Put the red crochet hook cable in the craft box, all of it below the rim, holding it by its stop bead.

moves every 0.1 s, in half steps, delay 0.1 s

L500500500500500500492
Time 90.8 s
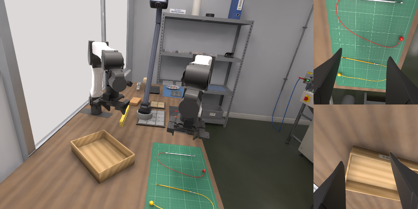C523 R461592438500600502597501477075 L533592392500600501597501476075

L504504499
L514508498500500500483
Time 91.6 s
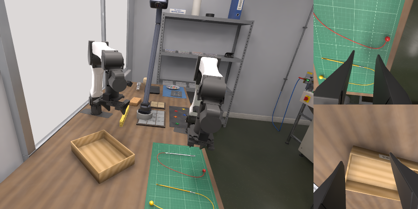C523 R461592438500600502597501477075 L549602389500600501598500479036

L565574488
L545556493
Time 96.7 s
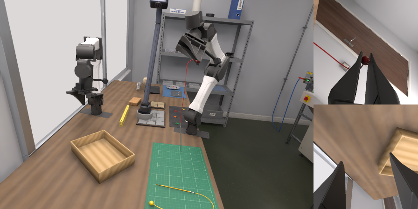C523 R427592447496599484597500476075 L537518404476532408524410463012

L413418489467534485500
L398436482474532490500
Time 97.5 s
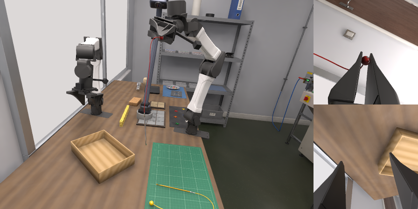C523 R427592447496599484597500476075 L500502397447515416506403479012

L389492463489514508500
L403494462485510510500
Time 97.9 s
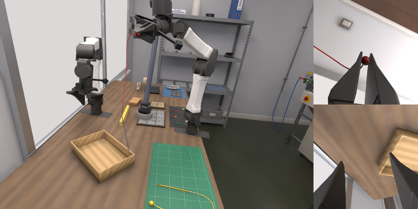C523 R426592447496599484597500476075 L482501390441507420510402484012

L422500466482504515500
L426502465482504513500
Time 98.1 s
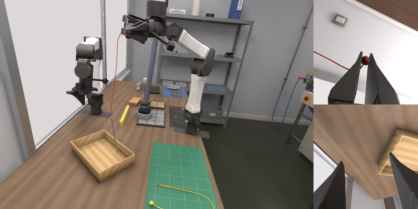C523 R427592447496599484597500476075 L477501388440502420513402488012

L433502470483504511500
L446502478487504508500
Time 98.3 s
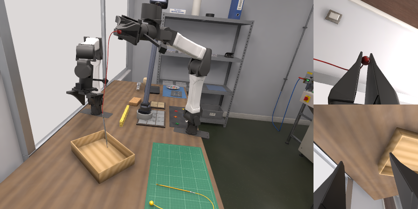C523 R426592447496599484597500476075 L471501384440495420517402493012

L465504485
L481504495496502503500
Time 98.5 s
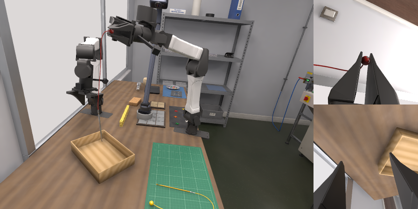C523 R427592447496599484597500476075 L465501382439490421520402497012

L491502495
hold
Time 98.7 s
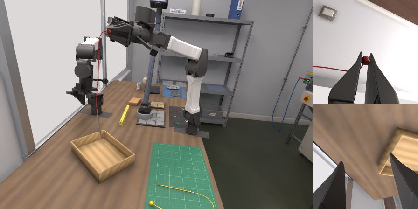C523 R426592447496599484597500476075 L465501382439488422521402498012

hold
hold
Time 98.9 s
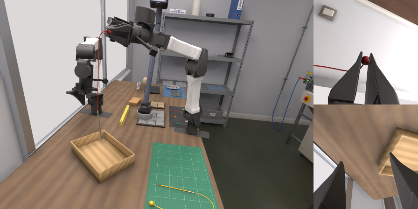C523 R426592447496599484597500476075 L464501381439489422521402498012

hold
hold
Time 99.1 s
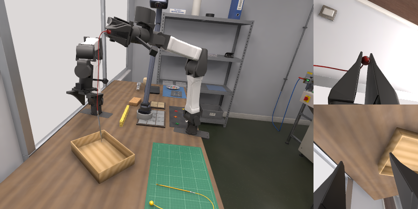C523 R426592447496599484597500476075 L464501382439489422521402498012

hold
hold
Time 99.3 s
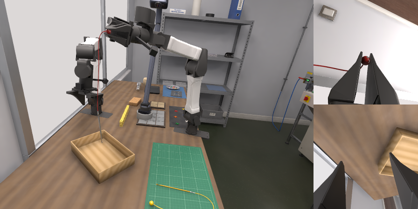C523 R426592447496599484597500476075 L464501382439489422521402498012

hold
hold
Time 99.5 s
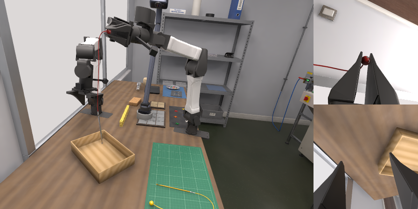C523 R426592447496599484597500476075 L464501382439489422521402498012

hold
hold
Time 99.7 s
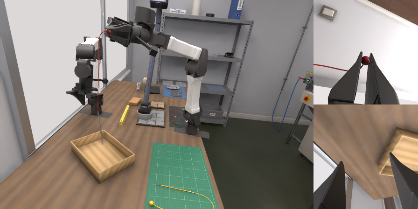C523 R426592447496599484597500476075 L464501382439489422521402498012

hold
hold
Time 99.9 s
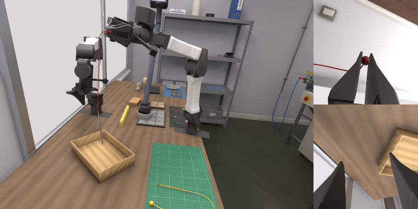C523 R426592447496599484597500476075 L464501382439489422521402498012

hold
hold
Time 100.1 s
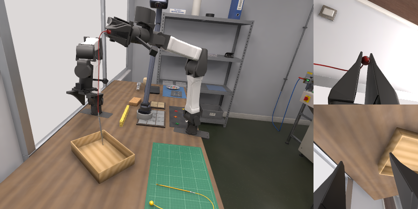C523 R426592447496599484597500476075 L464501382439489422521402498012

hold
hold
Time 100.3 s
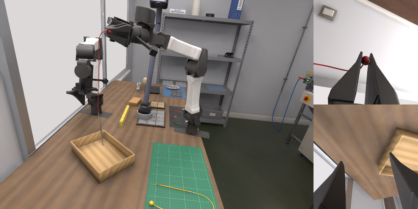C523 R426592447496599484597500476075 L464501382439489422521402498012

hold
hold
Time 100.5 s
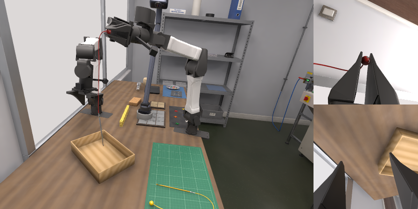C523 R426592447496599484597500476075 L464501382439489422521402498012

hold
hold
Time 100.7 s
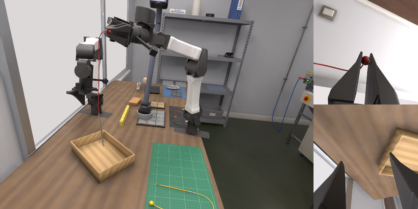C523 R426592447496599484597500476075 L464501382439489422521402498012

hold
hold
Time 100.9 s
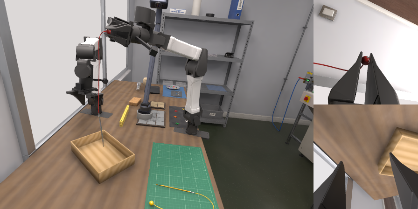C523 R426592447496599484597500476075 L464501382439489422521402498012

hold
hold
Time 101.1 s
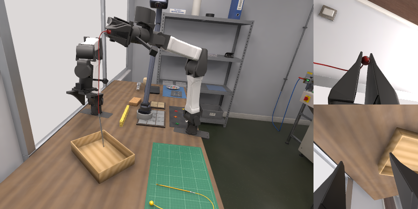C523 R426592447496599484597500476075 L464501382439489422521402498012

hold
hold
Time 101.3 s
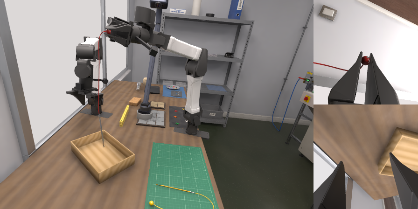C523 R426592447496599484597500476075 L464501382439489422521402498012

hold
hold
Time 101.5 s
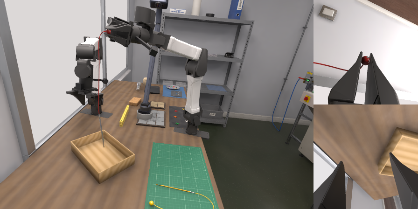C523 R426592447496599484597500476075 L464501382439489422521402498012

hold
hold
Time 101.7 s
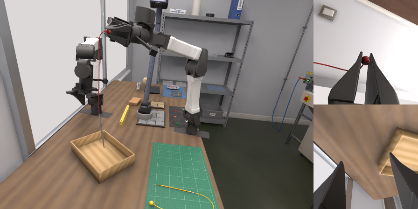C523 R426592447496599484597500476075 L464501382439489422521402498012

hold
hold
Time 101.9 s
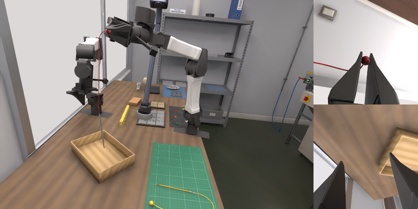C523 R426592447496599484597500476075 L464501382439489422521402498012

hold
hold
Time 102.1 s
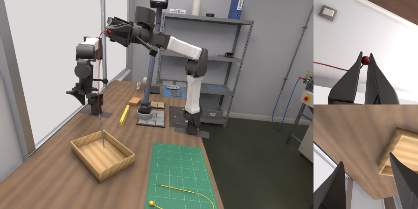C523 R426592447496599484597500476075 L464501382439489422521402498012

hold
hold
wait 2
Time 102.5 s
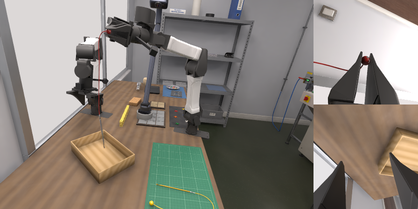C523 R426592447496599484597500476075 L464501382439489422521402498012

L494508499500500498500
L494518501503500495500
L494544503511502490500
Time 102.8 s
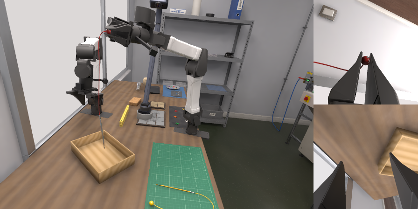C523 R426592447496599484597500476075 L464501382439489422521402498012

L493570509518502485500
L495590521525502480500
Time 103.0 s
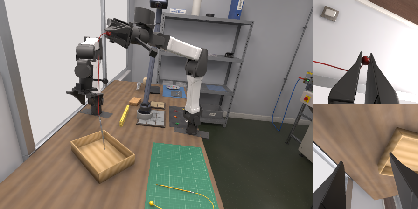C523 R426592447496599484597500476075 L464503382439491422519402496012

L495596535529500477500
L490592554529500477500
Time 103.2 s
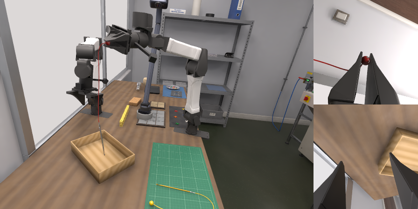C523 R426592447496599484597500476075 L463509382438498422515401491012

L484588569529500477500
L481594572531498477500
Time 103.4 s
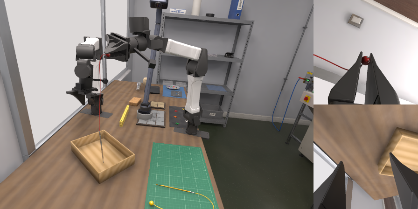C523 R426592447496599484597500476075 L462520386438512422506402480012

L481604562533492477500
L485618537533486477500
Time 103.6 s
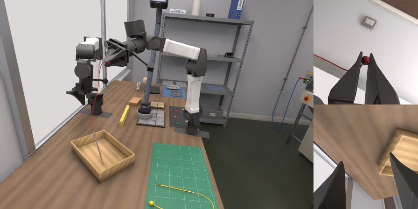C523 R426592447496599484597500476075 L460525391439520424501403474012

L490628514535480476500
L502632490533474477500
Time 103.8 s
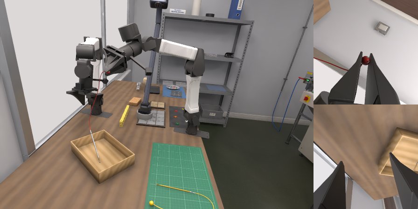C523 R426592447496599484597500476075 L459537397444534425494408462012

L512626476531470481500
L526620458528466485500
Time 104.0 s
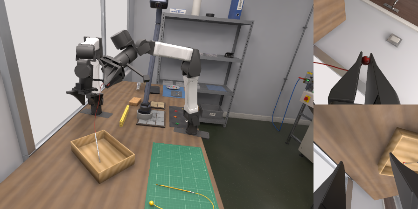C523 R426592447496599484597500476075 L458548396452546425490413452012

L538616444528460487500
L545618440526454488500
